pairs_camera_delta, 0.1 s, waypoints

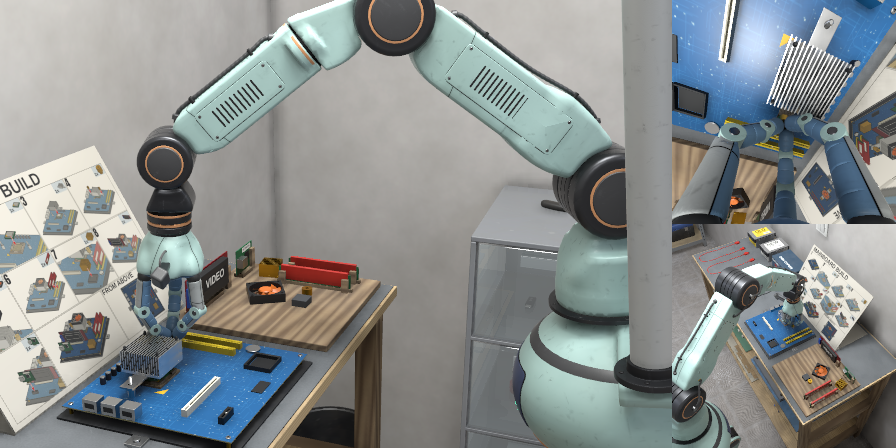R -231 149 1229, -3 95 32, -88 -18 44, 5, tips 0 -9 144, 11 4 145, -8 7 145. Base. Camera 605, 0 -95 -32

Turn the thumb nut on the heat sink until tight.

position x=+0 y=+20 z=+7 rotation rx=+0.2 ry=+14.5 rz=+3.8 grip=-5 thumb thumb_x=+0 thumb_y=+13 thumb_z=-7 index index_x=-21 index_y=-10 index_z=-13 middle middle_x=+19 middle_y=-14 middle_z=-13 | base forward=-1 left=+0 turn_left=+0.0
